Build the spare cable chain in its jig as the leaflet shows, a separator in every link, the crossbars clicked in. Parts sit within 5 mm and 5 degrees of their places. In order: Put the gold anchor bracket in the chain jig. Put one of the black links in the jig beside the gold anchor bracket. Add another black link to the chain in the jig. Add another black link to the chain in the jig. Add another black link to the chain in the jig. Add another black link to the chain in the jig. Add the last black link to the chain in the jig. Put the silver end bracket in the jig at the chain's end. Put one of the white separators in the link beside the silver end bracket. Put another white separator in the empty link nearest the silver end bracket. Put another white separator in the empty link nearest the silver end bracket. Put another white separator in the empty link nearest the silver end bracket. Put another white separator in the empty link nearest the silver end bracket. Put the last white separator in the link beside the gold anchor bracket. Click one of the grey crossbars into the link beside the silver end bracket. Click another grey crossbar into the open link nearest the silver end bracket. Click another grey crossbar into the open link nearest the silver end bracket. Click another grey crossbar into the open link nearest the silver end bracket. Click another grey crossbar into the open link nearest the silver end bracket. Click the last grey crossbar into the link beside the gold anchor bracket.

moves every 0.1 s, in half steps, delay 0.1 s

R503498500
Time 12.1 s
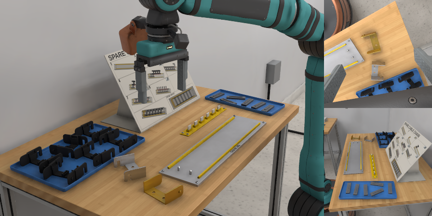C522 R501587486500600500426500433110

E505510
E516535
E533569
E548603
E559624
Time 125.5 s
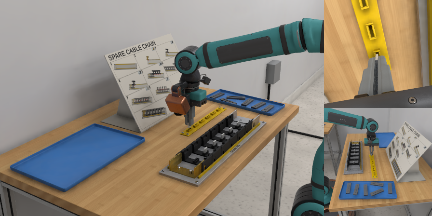C522 R523656602500600500583500444003

R503448426
R505464397
R505480378
R506492370
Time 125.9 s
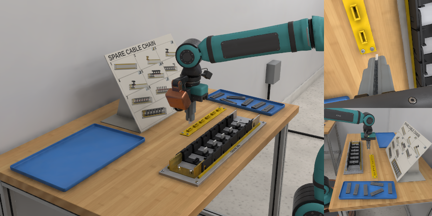C522 R524648589500600501583500444003

R505496368498498501500
R505498368
R504500367
R505500367
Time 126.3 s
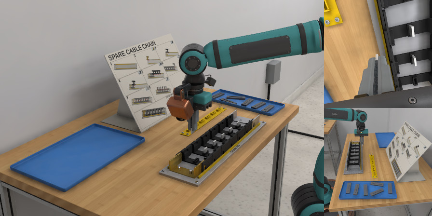C522 R524648567500600501583501445003

R506508371
R506520379
R505534406
R503540443
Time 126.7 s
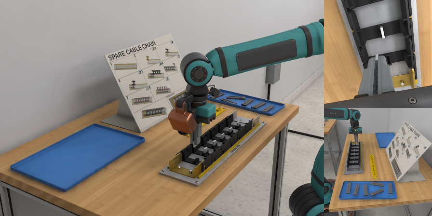C522 R525650546500600501583501445003

R502536477
hold
R502508499
hold
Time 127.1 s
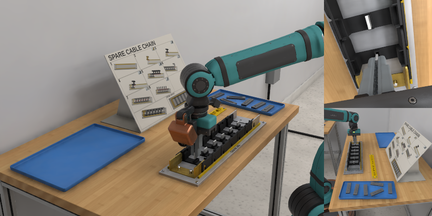C522 R525655541500600500583500445003

hold
R502500499
R502502499
R502506499
R502508499
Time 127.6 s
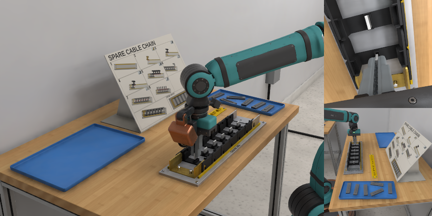C522 R525656541500600500583500445003

R502510499
R503512501
R503512501
R503510501
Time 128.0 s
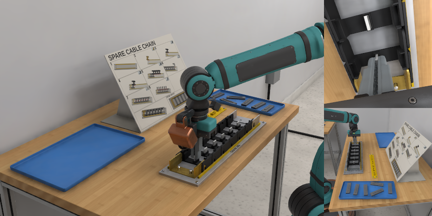C522 R525658541500600500583500445003

R502504499
hold
hold
R502502499500500500513
hold
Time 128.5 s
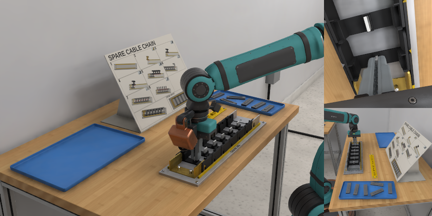C522 R525658542500600500583500445003

hold
hold
R502492499
R502484499
R502472499
